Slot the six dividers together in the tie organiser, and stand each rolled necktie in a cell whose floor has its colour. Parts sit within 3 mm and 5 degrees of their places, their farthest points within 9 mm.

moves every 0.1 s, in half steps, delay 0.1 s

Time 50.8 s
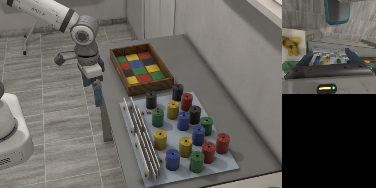C537 R458675482500600500457500590110e374577488

hold
B503500498
B510500493
B520500486
B529499477
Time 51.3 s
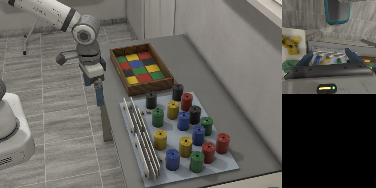C537 R460674483500600500457500590110e376577489

B537499469
B543499462
R501500498 B547498458
B548498456
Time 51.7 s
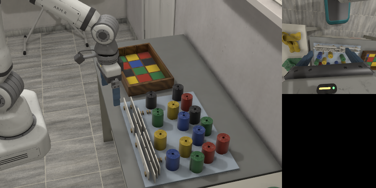C537 R476674483500600500462500593110e390577494

B546498456
B542497460
B535496465
B527496473
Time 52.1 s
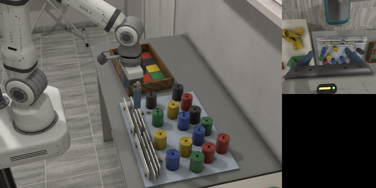C537 R492675479500600500471500596110e408577499

B517495484
R497498501 B507494496
hold
R496498500
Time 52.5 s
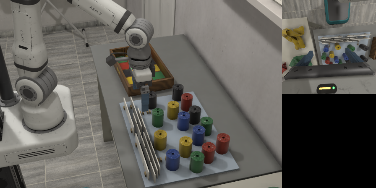C537 R497675477500600500476500597110e416577500

hold
hold
hold
hold
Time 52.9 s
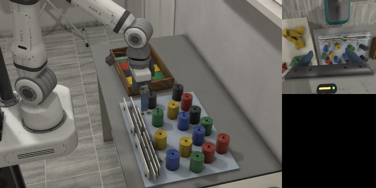C537 R497675477500600500476500597110e416577500

hold
R500498504500506500500 B500500500
R500500511500514500460
R503512520500524500460
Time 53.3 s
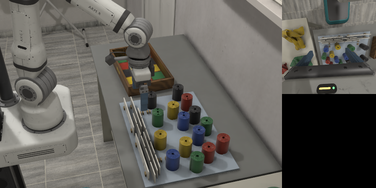C537 R497674478500600500479500598110e416577501

R505528527500530500460
R504538529500534500460
R504544529500536500460
R503546531500538500460
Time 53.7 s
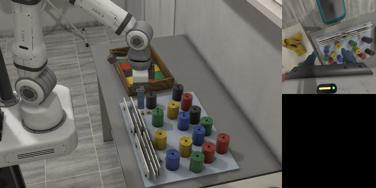C537 R498681483500600500501500600079e418577501

R503548531500538500460
R503548531500538500460
R503548531501536498460
R503548531503536499468
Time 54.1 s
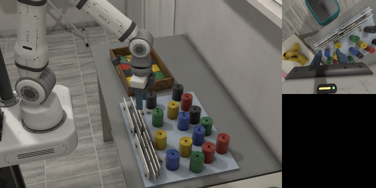C537 R499691490500600499529501596043e423577501

R503548531502538501500
R506548530500538500500
R505548532500538500500
R503546531500538500500
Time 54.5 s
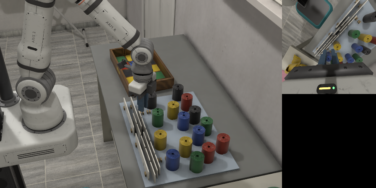C537 R499701497500600500554500584015e431579501

R503546531500536500500
R503548531501536498500
R504548529501538498500
R504548529500538500500
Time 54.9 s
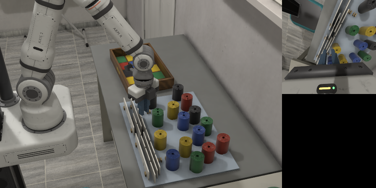C537 R500712503500600500575500566015e439581503

R503548531500536500500
R505550532500536500500
R503550531501538498500
R505550527501534498500
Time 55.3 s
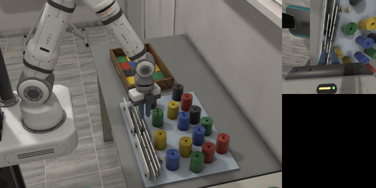C537 R501722510500600499590501543015e449585506

R504546525502530501500
R502540518502520501500
R501532509500512500500
R499520504
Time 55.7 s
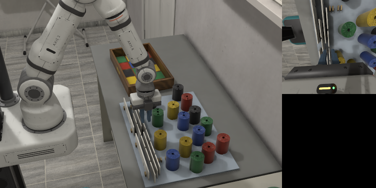C537 R502731514500600500597500526015e458590509

R500510500
hold
R500500500
hold
hold
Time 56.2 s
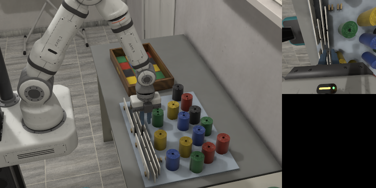C537 R502734514500600500597500524015e460592510

R501518498
R500536496501502498500
R501546498
R500544500
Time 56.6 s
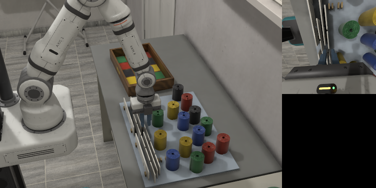C537 R502738514500600500597500524015e464594510

R500536500
R500528500
R500518500
R498508499500500500485
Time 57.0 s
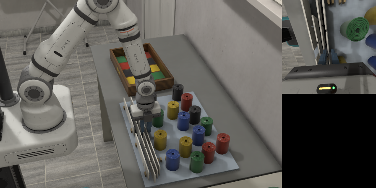C537 R502746514500600500597500523015e470599511

R500504500
R500504500
hold
hold
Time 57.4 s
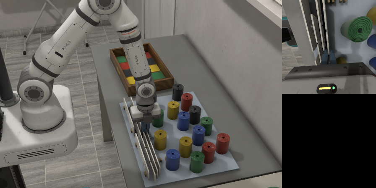C537 R502747514500600500597500523003e471600511

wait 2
R500484500
R500464500
R498438499
R499420504
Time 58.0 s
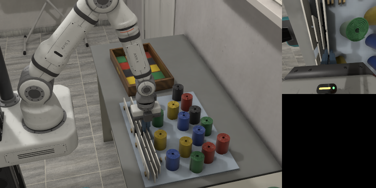C537 R502745514500600500597500523003e468598511

R498416527
R500424558
R500448585499498502500
R501474601
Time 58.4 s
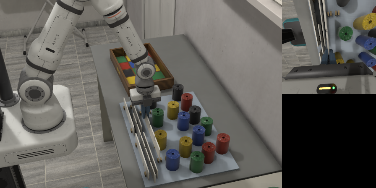C537 R502727520501600500597499523003e454588512

R500492609502498501500
R499500611
R497502610500498500500
R499502611
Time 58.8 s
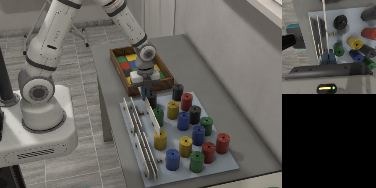C537 R502724542500600500597500525003e452589522

R499502611502498501500
R501502611503498499500
R499502611
R499502611500498500500
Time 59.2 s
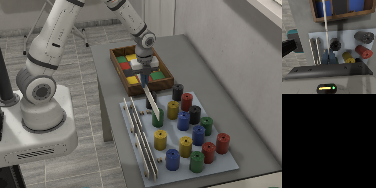C537 R501724566500600500597500526003e453593534

R499500611
R500500609502498501500
R500502609
R500502609
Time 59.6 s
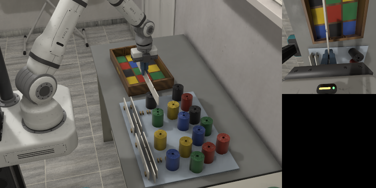C537 R501724589500600499596500527003e453599546

R499500611501498498500
R499500611
R500500609500498500500
R500500609502498501500
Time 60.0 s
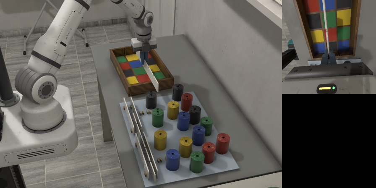C537 R501725613500600500596500528003e454607558

R500500609502498501500
R499502606
R499506600500498500500
R499510587
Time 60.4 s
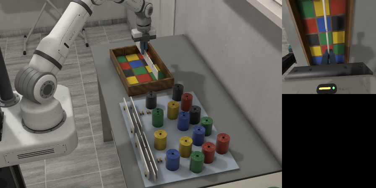C537 R501725636500600500596500529003e454619571

R499514559
R500518530
R500516511503498499500
R499508502
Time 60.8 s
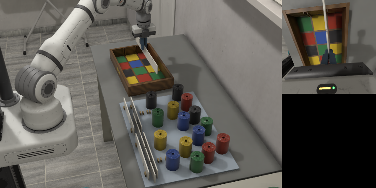C537 R501728649500600499595500530003e455631578

R498502499500500500500
hold
R500500500
hold
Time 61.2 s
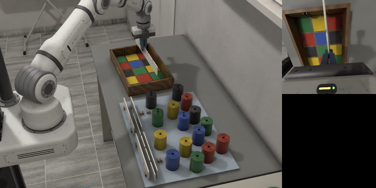C537 R501729650500600500595500530003e455632579

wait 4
R501506496
R503514493
R503518493
R502518494
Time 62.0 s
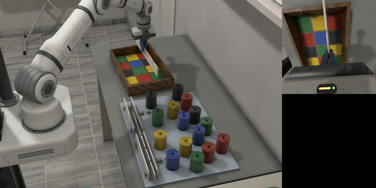C537 R501731649500600500595500530003e455632579

R500516496
R499516497
R500516500
R500518500
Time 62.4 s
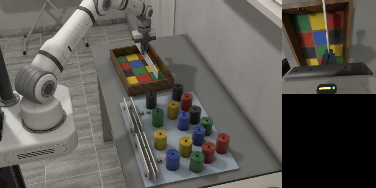C537 R502735648500600500595500530003e456633579

R500524500
R500532500
R500536500
R500536500
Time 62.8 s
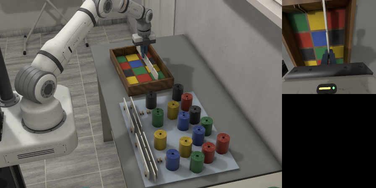C537 R502739648500600500595500530003e457636580

R500530500
R500526500
R500522500
R500518500
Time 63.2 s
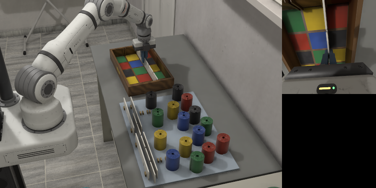C537 R502747648500600500595500530003e458640582

R500516500
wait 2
R500510500
R500506500500500500515
hold
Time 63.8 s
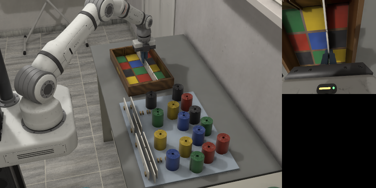C537 R502747648500600500595500530003e458641582

hold
hold
R500494500
R498478499
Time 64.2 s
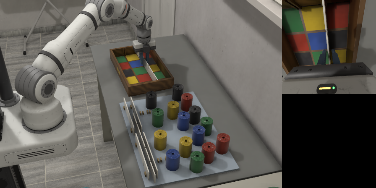C537 R502748648500600500595500530018e458641582

R498460499
R499434497
R499418491
R499420463
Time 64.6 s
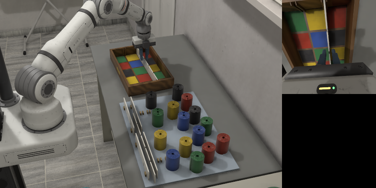C537 R501740648500600500595500530018e457636580

R498434431500502500497
R496460407
R496484396
R495500393
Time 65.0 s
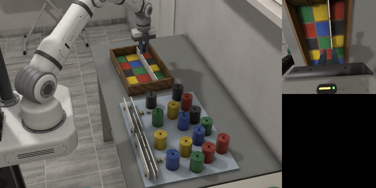C537 R501726636501600501596499530015e454619570

R496504392499502502500
R494504391
R494504391498502499500
R496506392
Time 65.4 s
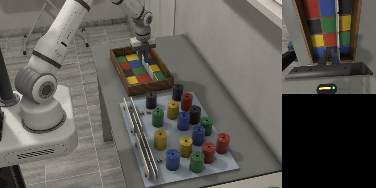C537 R500727615500600501596500529015e454607558

R496506392
R496504392499502502500
R496504392
R496504392498502499500
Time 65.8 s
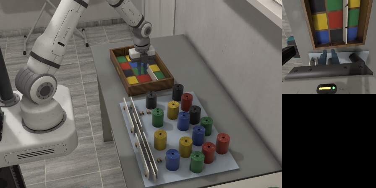C537 R499728589500600501596500528015e453599547

R496504392498502499500
R496504392
R496504392500502500500
R494506391
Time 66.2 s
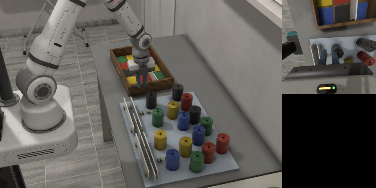C537 R498729566500600500596500527015e453594536

R494504391498502499500
R495504393
R495504393
R496506392
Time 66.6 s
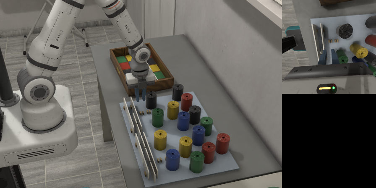C537 R497730543500600501597500525015e454590524

R496506392500502500500
R497508401
R495512415497502501500
R498518444
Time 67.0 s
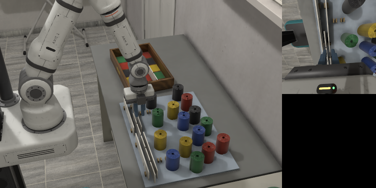C537 R496731521500600501597499525015e455589512

R500522470
R502518490
R501510498
R500504500
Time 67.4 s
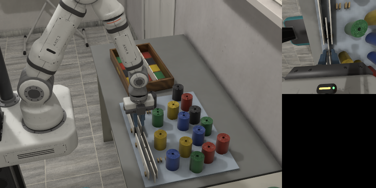C537 R495735513500600500597500524015e459591509

hold
hold
R500514500
R498530499
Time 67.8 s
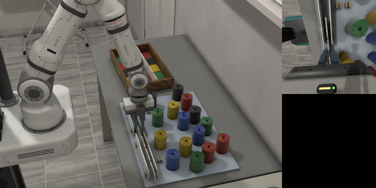C537 R495736513500600500597500524015e459591509

R500540500
R500540500
R500532500
R500522500
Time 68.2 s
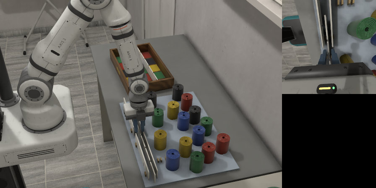C537 R495743513500600500597500524015e466596510

R500514500
R500508500501500498485
R500506500
R498504499
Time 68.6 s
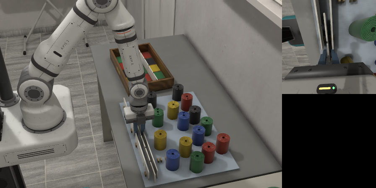C537 R495747513500600500597500524015e469598510

hold
hold
hold
hold
R500482500
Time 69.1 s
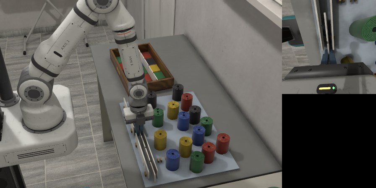C537 R495747513500600500597500524003e470599510

R500458500
R498432499
R499416504
R497408520
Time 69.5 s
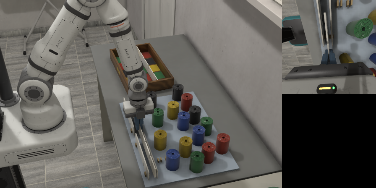C537 R495737513501600500597499524003e462593509

R495410541
R494436573
R491468599
R490492612499498502500
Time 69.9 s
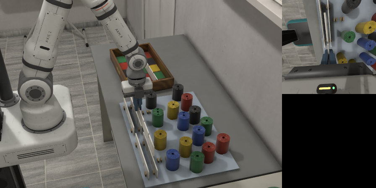C537 R494721524501600500597499524003e445584511

R490502614
R490506614502498501500
R489508615
R489508615503498499500
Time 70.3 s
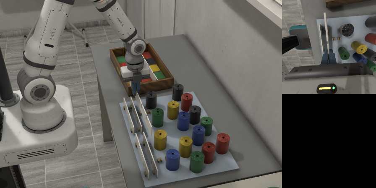C537 R492721545500600499597500525003e445586522

R491506616
R491506614500498500500
R490508614
R490508614502498501500
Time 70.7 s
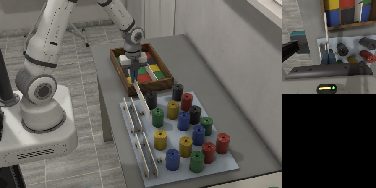C537 R490722569500600499597500526003e445589534

R490506614
R490506614502498501500
R490506614
R490506614500498500500
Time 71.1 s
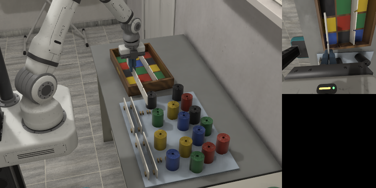C537 R487724596500600500596500528003e446595547

R490506614
R490506614
R490504614503498499500
R490504612
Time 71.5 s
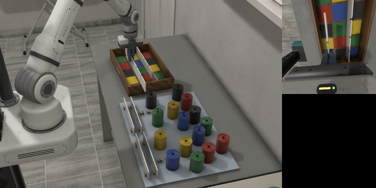C537 R485725620500600499596500528003e446604561

R491506610500498500500
R491510605500498500500
R491512593
R493516564
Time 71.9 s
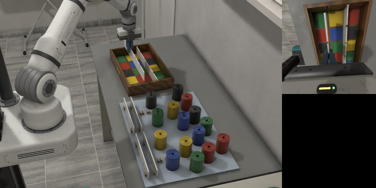C537 R483727644500600500595500530003e445616573

R498520533
R500518513
R499510502
hold
